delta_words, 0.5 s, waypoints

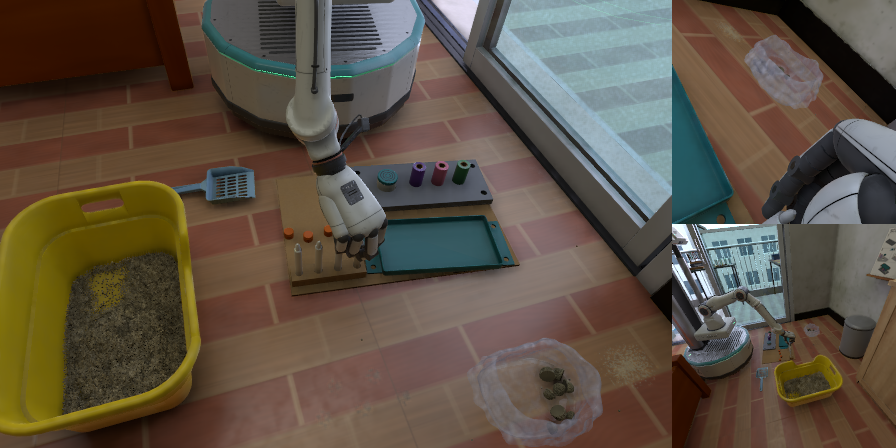R 76 783 569, 0 100 0, 60 0 -80, 2, tips 19 52 176, 34 80 179, 9 72 175, -14 58 86, -30 57 77. Base. Camera 895, 3 78 62, 100 -4 0

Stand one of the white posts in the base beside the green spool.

R right 1 up 22 away 1 tipaway 0 close 2t503511497i497490496m500500500r500501495l500502496 B500500500
